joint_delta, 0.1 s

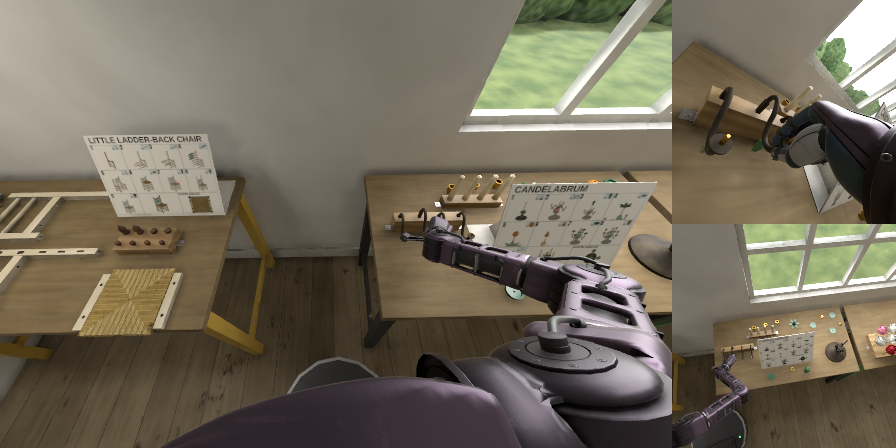R joints 26 59 -65 92 -4 -61 106, 470 -387 115, 20 -17 -96, 75 -61 26, 2, tips 13 31 104, 20 45 105, 5 46 105, -8 34 48, -18 35 43. Torso joints 852. Base. Camera 121 -17 762, 56 -11 -82, -19 -98 0

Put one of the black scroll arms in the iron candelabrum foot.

R509523506541521479485498t500509497i499495498m500495498r499501499l500499500 B500500500
